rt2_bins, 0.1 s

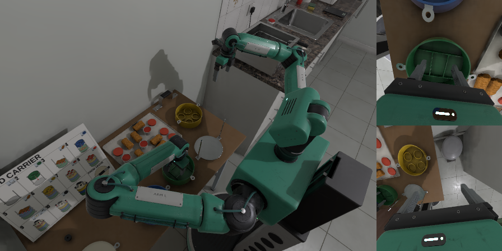R 525 -338 311, 0 0 -100, 0 -100 0, 110. L 410 134 51, 0 0 -100, 100 0 0, 66. Base. Camera 93 538 1034, 36 -52 -78, -76 -65 8

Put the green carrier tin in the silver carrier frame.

0 128 128 128 128 128 128 0 128 128 121 128 128 128 102 128 128 128
